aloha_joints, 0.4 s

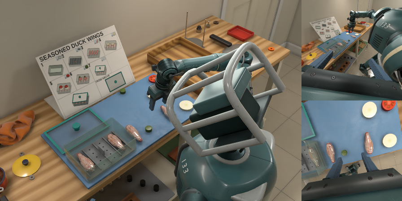R joints 78 83 -72 128 -99 92 72, 371 -360 1004, 19 -10 -98, -47 -88 -1, 59. L joints -13 59 59 137 -38 85 -43, 236 238 1191, 19 -90 -39, -97 -10 -24, 110. Torso joints 405. Base. Camera -9 576 1921, 30 -68 -66, -91 -41 0
[-0.220, 1.023, 1.027, 2.386, -0.670, 1.487, -0.745, 1.00, 1.363, 1.457, -1.253, 2.234, -1.725, 1.600, 1.253, 0.53, 0.405, 0.000, 0.000, 0.000]

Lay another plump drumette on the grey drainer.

[-0.220, 1.025, 1.028, 2.386, -0.670, 1.486, -0.744, 1.00, 1.256, 1.714, -1.363, 2.253, -1.759, 1.374, 1.081, 0.53, 0.405, 0.000, 0.000, 0.000]
